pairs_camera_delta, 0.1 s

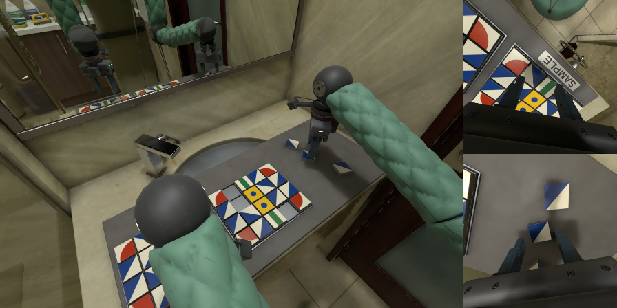R 252 -20 655, 3 71 70, 30 -67 68, 54. L -64 216 400, 3 71 70, -44 64 -63, 54. Camera 510, -3 -71 -70

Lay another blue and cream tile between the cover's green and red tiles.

R: position x=+0 y=+12 z=+13 rotation rx=+0.0 ry=+0.0 rz=-0.1 | L: position x=+0 y=+0 z=+0
